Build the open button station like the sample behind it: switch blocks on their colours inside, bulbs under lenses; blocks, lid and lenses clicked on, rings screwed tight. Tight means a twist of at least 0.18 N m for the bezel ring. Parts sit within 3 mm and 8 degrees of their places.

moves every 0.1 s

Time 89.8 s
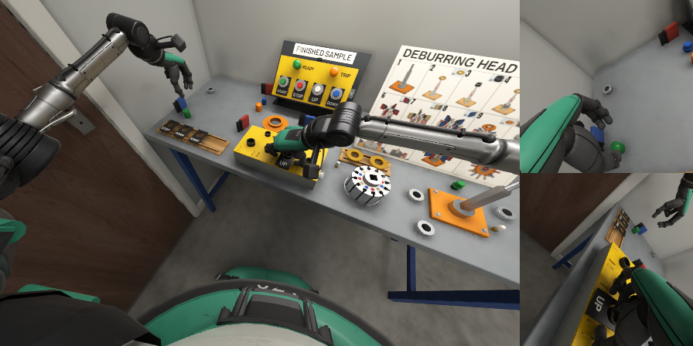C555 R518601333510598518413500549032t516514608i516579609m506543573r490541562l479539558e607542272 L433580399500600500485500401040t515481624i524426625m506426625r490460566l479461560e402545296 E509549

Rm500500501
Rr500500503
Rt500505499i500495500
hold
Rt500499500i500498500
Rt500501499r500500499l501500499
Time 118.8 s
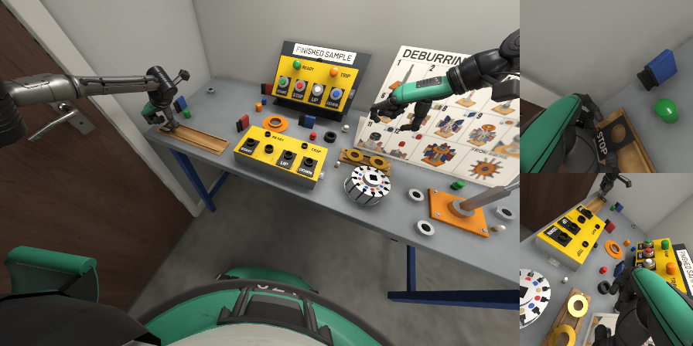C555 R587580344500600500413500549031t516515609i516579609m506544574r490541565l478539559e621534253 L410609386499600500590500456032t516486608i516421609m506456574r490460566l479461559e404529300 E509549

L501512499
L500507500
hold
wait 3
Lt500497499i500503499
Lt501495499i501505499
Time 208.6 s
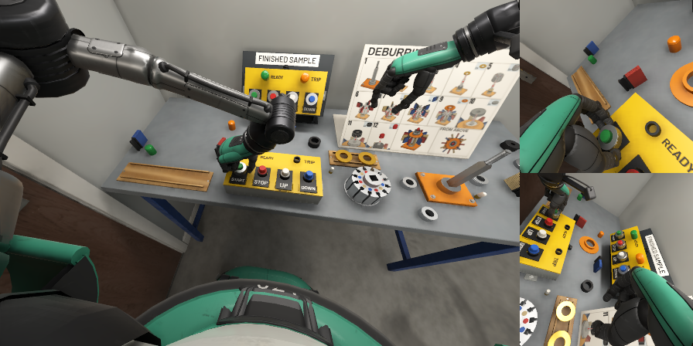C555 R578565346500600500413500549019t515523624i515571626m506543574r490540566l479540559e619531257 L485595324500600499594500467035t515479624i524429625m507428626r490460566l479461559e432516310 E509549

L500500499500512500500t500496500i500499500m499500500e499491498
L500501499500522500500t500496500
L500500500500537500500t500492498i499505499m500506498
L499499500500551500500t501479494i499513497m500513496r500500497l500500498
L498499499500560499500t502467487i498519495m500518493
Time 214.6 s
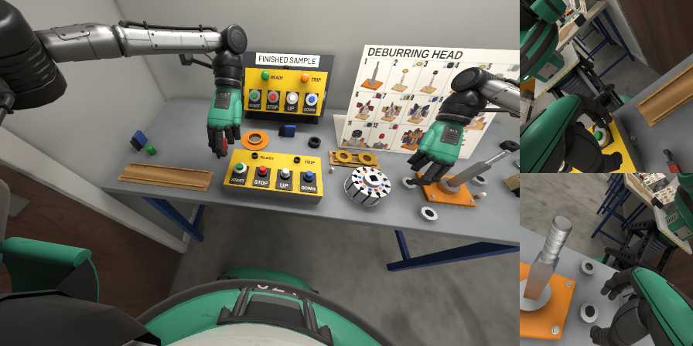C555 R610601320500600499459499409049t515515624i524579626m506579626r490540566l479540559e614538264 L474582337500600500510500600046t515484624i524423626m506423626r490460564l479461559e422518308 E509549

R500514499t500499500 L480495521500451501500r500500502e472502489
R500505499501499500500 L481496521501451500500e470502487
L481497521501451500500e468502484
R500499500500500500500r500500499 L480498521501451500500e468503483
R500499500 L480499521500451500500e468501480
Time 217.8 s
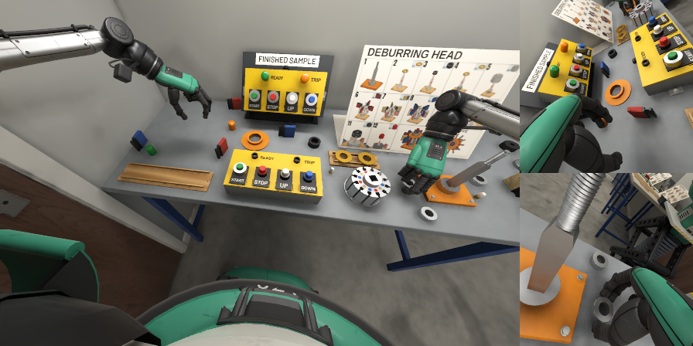C555 R611611318500600500460500408035t516523624i524573626m506573625r490540566l479539559e613542264 L449580365500600500403500478046t515484624i524423626m506423626r490460566l479461560e391519288 E509549

Rt499499500i500498500m500499500r500500501
Rt500507499i500498499m500499499r500500499l500500499
Rt501513497i499496499m500497498r500500497l501500498
Rt501509498i499496499m500498499l501500497
R500498500t501509498i499495499m500496499r500500497l501501497
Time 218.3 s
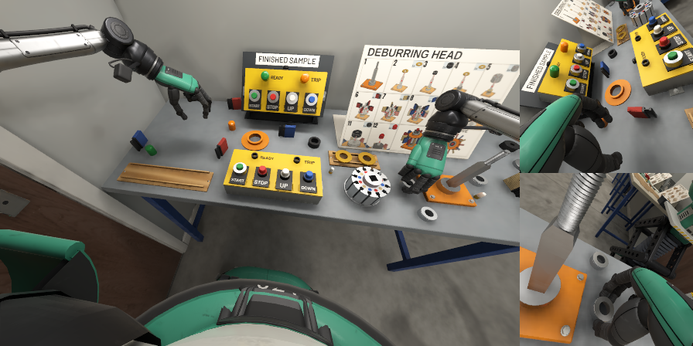C555 R611611318500600500460500408031t515525624i524572625m506571625r490540564l479539557e613542264 L449580365500600500403500478046t515484624i524423626m506423626r490460566l479461560e391519288 E509549

R500488500500499500500t501510498i499493499m500495499r500500497
R498476500500498500500t501512497m500494498r500500497l501500498
R491462500500495500500t501514497i499491498m500493498r500500497l500500498
R481453500500492500500r500500497l500500498e504479499
R467453500500489500500t502515497i499490498m500493498l500500498e501472504
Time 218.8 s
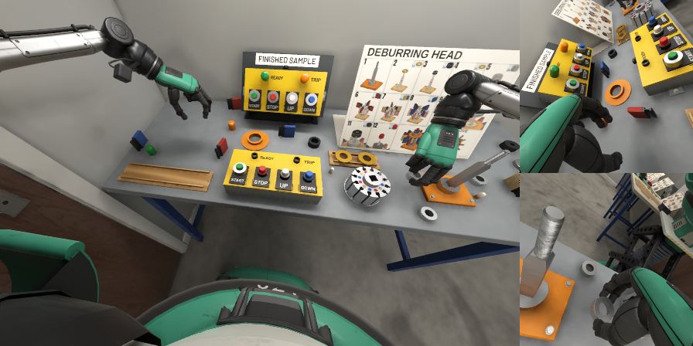C555 R607598319500600500466500406030t515525624i524571625m506570625r490540560l479540554e615537263 L449580365500600500403500478046t515484624i524423626m506423626r490460566l479461560e391519288 E509549

R456459500500488500500t502517496i499490498m500492498r500501497l500501498e497471508
R446470501499486500500t502520495i499489498m500491498e491478514
R441478501499485500500t502520494e487484517
R438485501499483500500t502519495r499501499l500501499e481480522
R438489501500483500500t501516496i499491498m500493498e476477525
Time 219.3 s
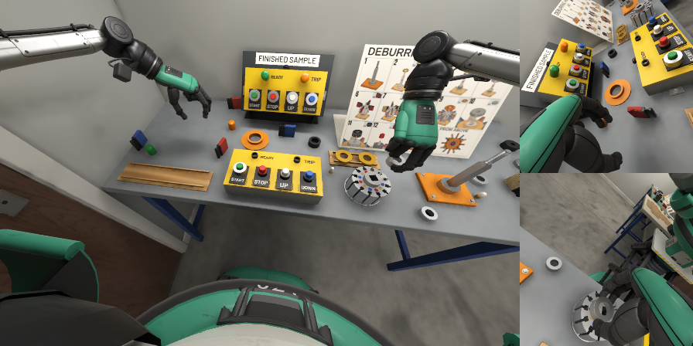C555 R581583319500600500490500401029t515525624i524571626m506570625r490541557l479541552e610525270 L449580365500600500403500478046t515484624i524423626m506423626r490460566l479461560e391519288 E509549

R438493501500482500500t501513497i499492498m500494498r499501499l500501499e471482528
R437496501500482501500t501511497i499493498m500495498r500501499e466484529
R437498501500482501500t501509498i499494499m500496499e463487528
R437499501500482501500r500502499e459493528
R437500501500482500500t501513497i499493498m500495498e456498526
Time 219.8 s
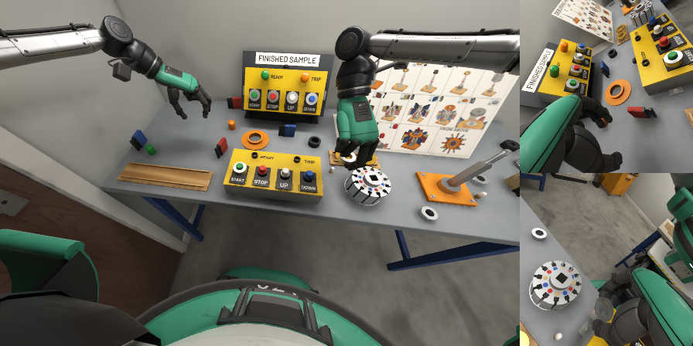C555 R550581320500600500521500402031t515524624i524571626m506570625r490542556l478542551e593517284 L449580365500600500403500478046t515484624i524423626m506423626r490460566l479461560e391519288 E509549

R437499501500483500500t501515497i498492498m500494498e453501524
R437499501500484501500i498491498m500493498e451503521
R437501500500485501500t502517496e448504518
R438502501500486501500m500493498e445503514
R440504501500488500500t502515496
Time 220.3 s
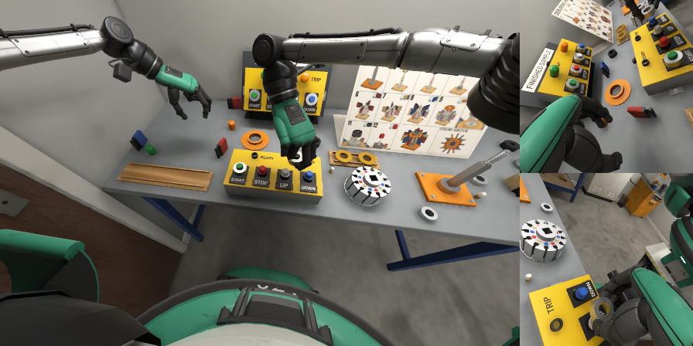C555 R519581321500600500547499412030t516525624i524571625m506570625r490543556l478542551e567518294 L449580365500600500403500478046t515484624i524423626m506423626r490460566l479461560e391519288 E509549

R448508501501490500500t501514496i499492498m500494498e452516506
R459513500501493501500t501512497m500495498e462524504
R476517500500496501500i499493499e478523501
R491517500t501514497i499492499m500494499e491517500
R499511501t501517496i499491498m500493498e499511500
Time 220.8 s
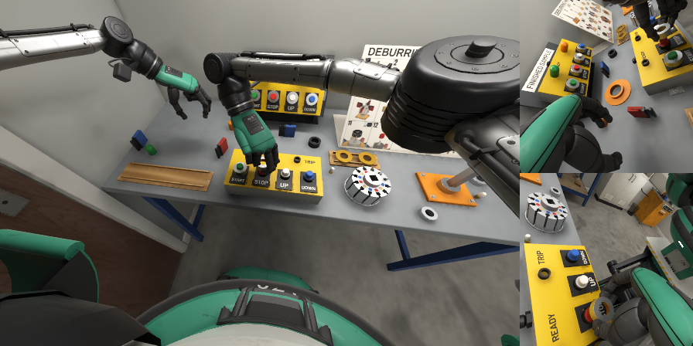C555 R501588321500600499556499417030t516525624i524571626m506570625r490543556l478542551e551528296 L449580365500600500403500478046t515484624i524423626m506423626r490460566l479461560e391519288 E509549

Ri499490498
Rt501515497i499491498
Rt501512497i499492498m500495498
Rt500511498i499493499
R500504500t500508498i499495499m500497499
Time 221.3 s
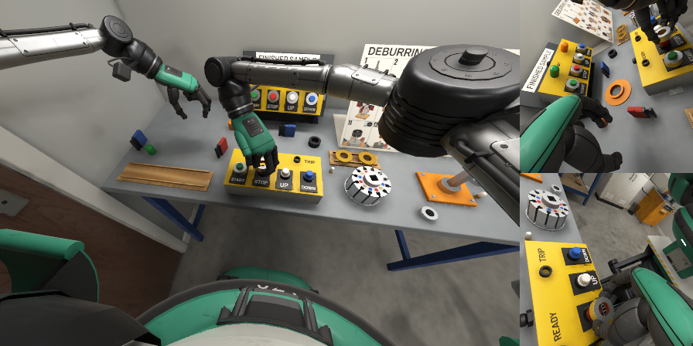C555 R501589322500600500556500417030t516524624i524570626m506569625r490543556l478542551e551529296 L449580365500600500403500478046t515484624i524423626m506423626r490460566l479461560e391519288 E509549

R500511500
R500514500r500500501l500500501
R500511500501500500500t501509498
R500508500t501513497i499493498m500495498e500509500
R500507500t501515496i499492498m500494498e501511499
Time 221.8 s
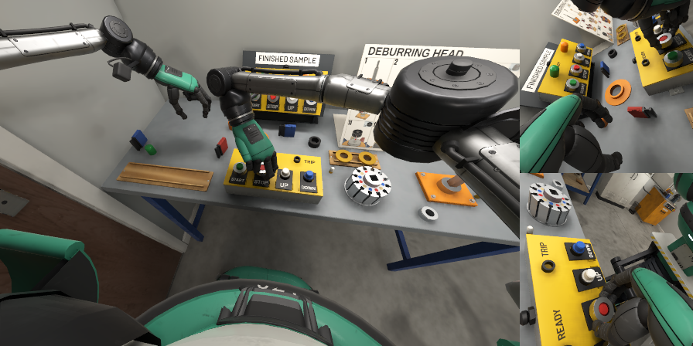C555 R501594322500600500556500417031t515524624i524570626m506570625r490543557l478542552e550532296 L449580365500600500403500478046t515484624i524423626m506423626r490460566l479461560e391519288 E509549

R500505500t501516496r500500499l500500499e500509499
Rt502518495i499491498m500493498
Rt502519495i499490498m500492498
hold
hold
R500501500500511500500t502518496m500493498
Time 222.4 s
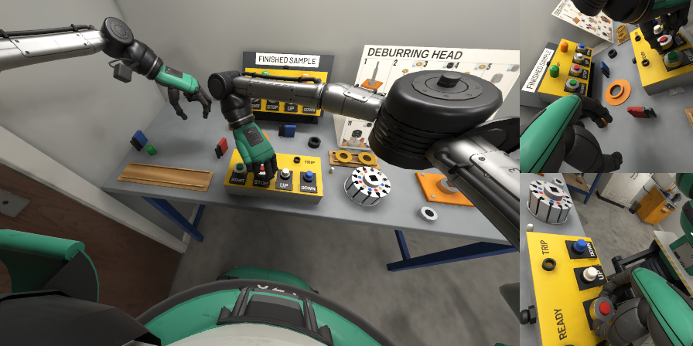C555 R501596322500600500556500417030t515525624i524570625m506569625r490543556l478542551e550535296 L449580365500600500403500478046t515484624i524423626m506423626r490460566l479461560e391519288 E509549

R500501500500524500500t502517496i498491498
R501502500500541500500t502516496
R501502500500553501500t502514496i498492498m500494498e533509499
R501502500499560501500t501513497i499493498m500495498
R501502500499562501500i499493499m500496499e552508493
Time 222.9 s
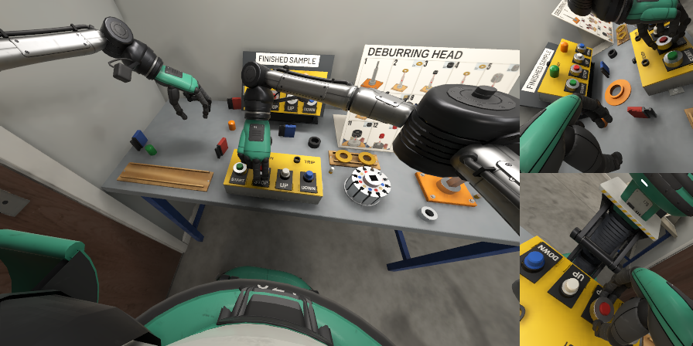C555 R501596322501600500480501402030t515524624i524570625m506569625r490543556l478542551e562538295 L449580365500600500403500478046t515484624i524423626m506423626r490460566l479461560e391519288 E509549

R501502500499562501500t502517496i499491498m500494498l501500500
R501502500500563501500t503521495i498489498m500491498
R501502500500563501500t503521494e558501478
R501502499500562501500
R501502499500558501500t502518495m500492497
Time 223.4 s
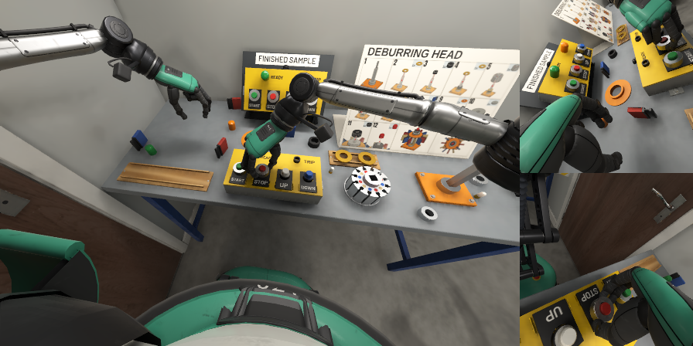C555 R501596322501600500405501469029t515525624i524570626m506569625r490543556l478542551e588539287 L449580365500600500403500478046t515484624i524423626m506423626r490460566l479461560e391519288 E509549

R500503499500554501500t502516496i499491498m500493498e534484481
R500502499500550501500t502514497m500494498
R500502499500546501500t502513497i499492498m500495499
R500502499500544501500e509492494
R500502499499544501500
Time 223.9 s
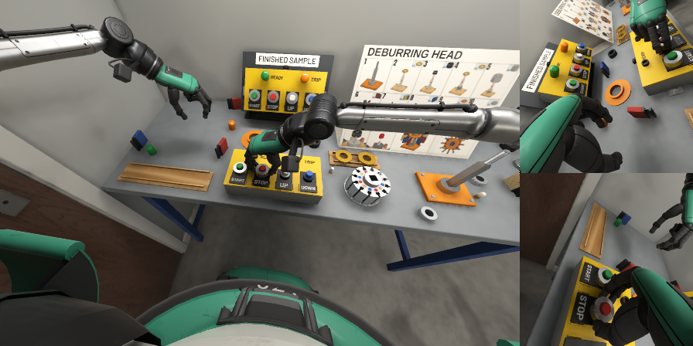C555 R501596322501600500412500548030t515525624i524570625m506569625r490543556l478542551e599532281 L449580365500600500403500478046t515484624i524423626m506423626r490460566l479461560e391519288 E509549

R500502499500546501500t502515496
R500502499500549500500m500494498
R499501499500554500500t503516496i498491498m500493498
R499501500500559500500t503517496i498490498m500492498e465514521
R499501500500562500500t503519495i498489497m500491497
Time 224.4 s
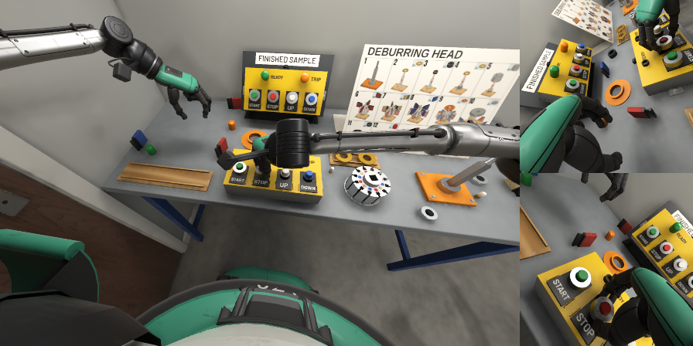C555 R501596321500600500484500599030t516525624i524570625m506569625r490543556l478542551e592537285 L449580365500600500403500478046t515484624i524423626m506423626r490460566l479461560e391519288 E509549

R499501500500563500500t502520494e448515523
R499501500500562500500t502520495i499489498e444515519
R499501500500562499500t502519495i499490498m501493498e443497518
R499501500499562499500e443476516
R499501500499562499500e447464512
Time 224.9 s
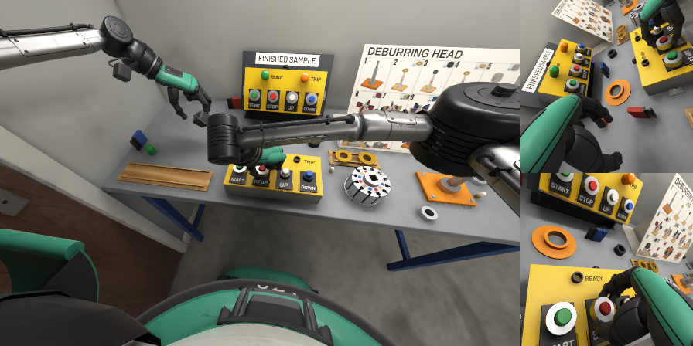C555 R501596322499600500578501563030t515525624i524570625m506569625r490543556l478542551e567537295 L449580365500600500403500478046t515484624i524423626m506423626r490460566l479461560e391519288 E509549

R499501500500562499500t503517496i498491498m500494498e454476506
R499501500500557499500t503515496i498492498e464491502
R499501500499537500500t503514497
Ri499492498
Rt503516496i499491498m500493498
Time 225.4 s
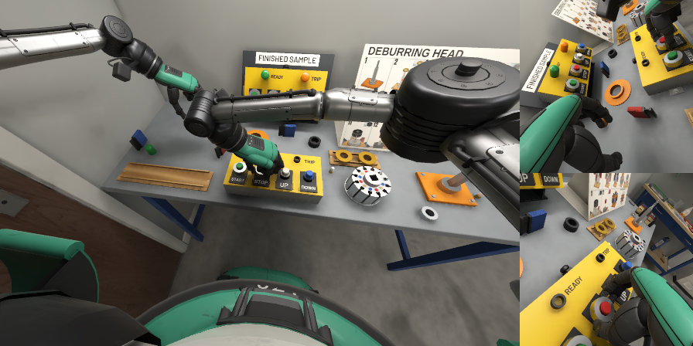C555 R501596321500600500600500503030t515525624i524570625m506569625r490543556l478542551e553532296 L449579365500600500403500478046t515484624i524423626m506423626r490460566l479461560e391519288 E509549

R500501500500500500500t503518496i499490498
Rm500493498
R500501500500499500500t501509498i499496499m500496499
R501500499500498500500t500499500i499500500m500499500
R501500499500495500500i500501500m500501500
R501500500500491500500t500498500i500502500m500502500
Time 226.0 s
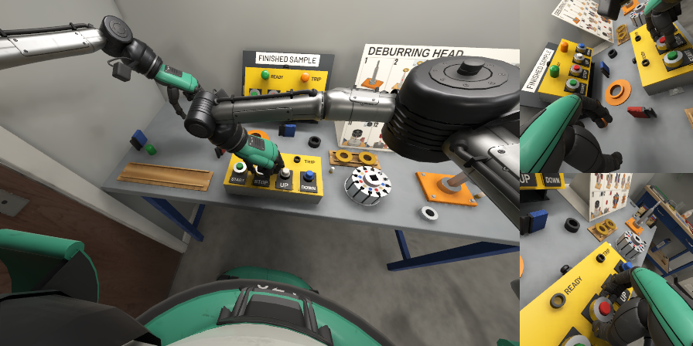C555 R501596321500600500600500506033t516523624i524571625m506570625r490543556l478542551e553531296 L449580365500600500403500478046t515484624i524423626m506423626r490460566l479461560e391519288 E509549

R500500500500476500500t500498500i500502500m500503500e511498500
R500500500500457500500t500497500i500503500m500504500
R500499500501443500500t499495500i500504500m500506500r500499502l500499501
R501499500501439500500m500504500r500498506l501498506e538476495
R501499499500438500500r500498504l500498504
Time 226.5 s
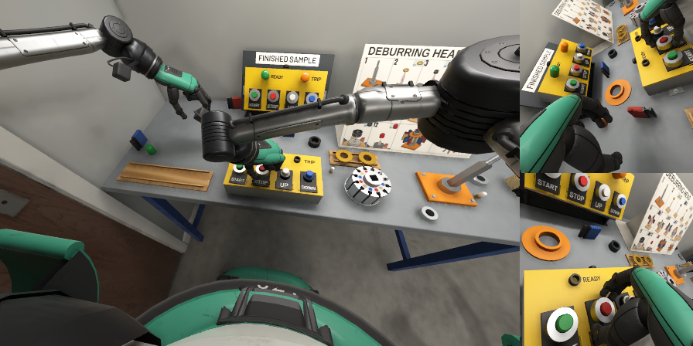C555 R501596322500600500571500571043t515518624i524576625m506576625r490542558l478541552e565526295 L449580365500600500403500478046t515484624i524423626m506423626r490460566l479461560e391519288 E509549

R500500499500438499500t500499500r500497504e546478488
R500501499500438500500r500498503l501499503
R500500500500438500500r500499503l501499503e550486480
R501500501500439500500r500500502
R501500501500440500500r500500502l500500502e537488479
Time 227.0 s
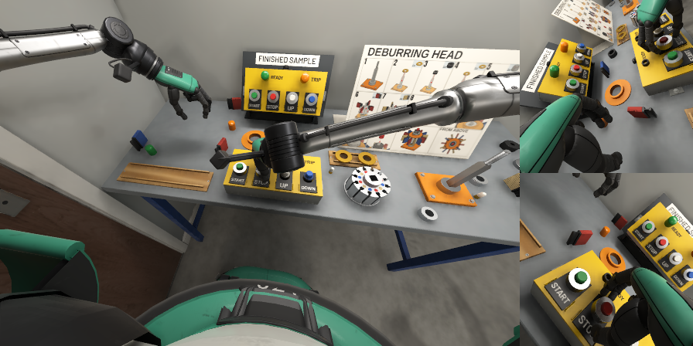C555 R501596321501600499472501596044t515517624i524576625m506577625r490539564l479539558e587518287 L449580365500600500403500478046t515484624i524423626m506423626r490460566l479461560e391519288 E509549

R501500500500447501500r500500502
R500499501500458501500e511486490
R500499501500466501500r500501501l500500501
R500499502500469501500
R500500502500469501500e503507500
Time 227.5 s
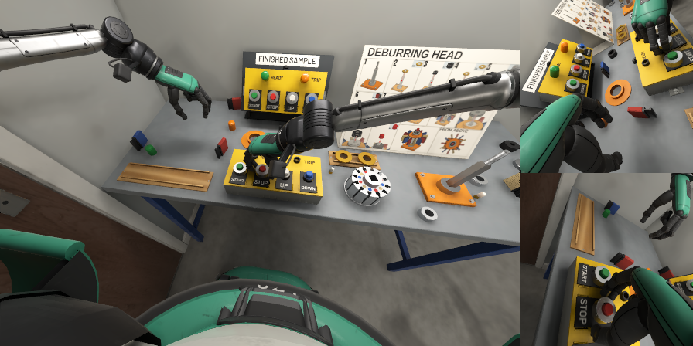C555 R501597321501600500415501552044t515517624i524576625m506577625r490540566l479539559e594512282 L449580365500600500403500478046t515484624i524423626m506423626r490460566l479461560e391519288 E509549

R499500502500469500500e506526502
R500500500500468500500e509545502
R500499500500468501500e505550502
R501500500500461500500e495554505
R501501500500450499500
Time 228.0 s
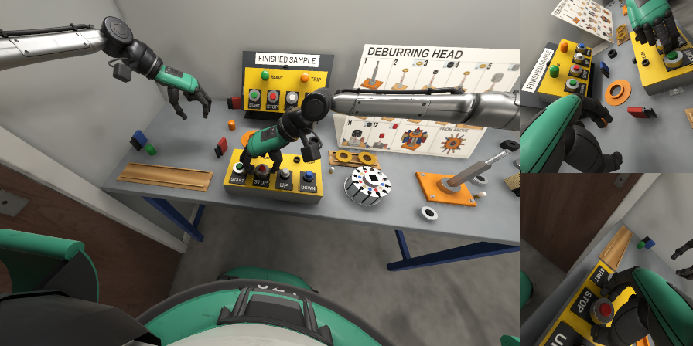C555 R501596322500600500400500498044t515517624i524576625m506576625r490540566l479539560e595531283 L449580365500600500403500478046t515484624i524423626m506423626r490460566l479461560e391519288 E509549

R500501499500440499500
R498500499500437500500m501502501
R498499500500437500500e444503522
R499499500501437499500
R500499500501437499500e441488515
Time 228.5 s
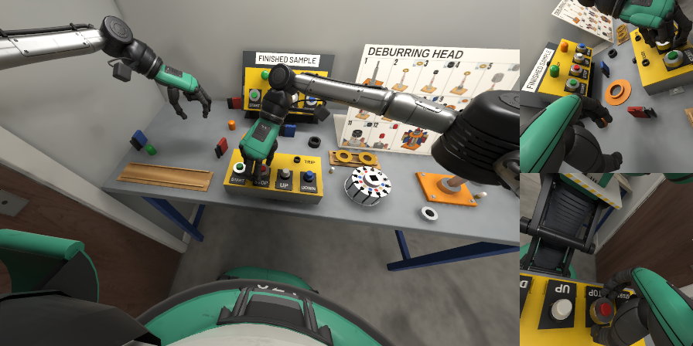C555 R501596322499600500451499413045t515517624i524576625m507577626r490540566l479539560e573539293 L449580365500600500403500478046t515484624i524423626m506423626r490460566l479461560e391519287 E509549

R500500499501437499500m500499500
R500499500501438498500
R500499500502438498500
R501498501502452498500
R501499501501475498500
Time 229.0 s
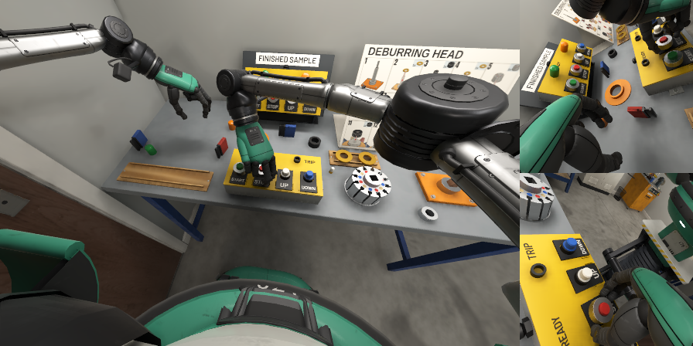C555 R501596321499600499548500412044t515517624i524576625m507577626r490540566l479539560e552535296 L449580365500600500403500478046t515484624i524423626m506423626r490460566l479461560e391519288 E509549

hold
R501500501501499499500
hold
hold
R500500499500502500500t500503500i500496500m500496500
